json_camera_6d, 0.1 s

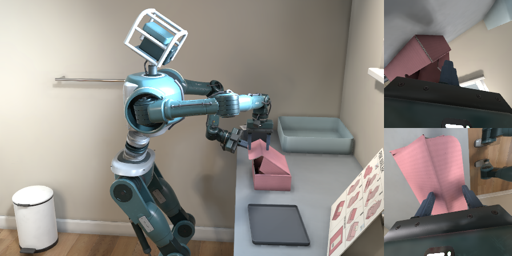R 292 83 1850, 0 95 31, -100 -3 9, 66. L 289 92 2003, 92 34 -21, 39 -84 37, 0. Base. Camera 1599, 0 -95 -31
{"right": {"position": [0.292, 0.083, 1.850], "rotation": [-0.091, 0.313, -0.946, -0.996, -0.029, 0.086], "gripper": 0.066}, "left": {"position": [0.289, 0.092, 2.003], "rotation": [0.054, 0.419, 0.906, 0.395, -0.843, 0.366], "gripper": 0.000}, "base": [0.000, 0.000, 0.000]}

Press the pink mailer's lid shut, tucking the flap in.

{"right": {"position": [0.291, 0.084, 1.850], "rotation": [-0.092, 0.312, -0.946, -0.996, -0.031, 0.086], "gripper": 0.066}, "left": {"position": [0.299, 0.091, 1.999], "rotation": [0.195, 0.171, 0.966, 0.433, -0.899, 0.071], "gripper": 0.000}, "base": [0.000, 0.000, 0.000]}
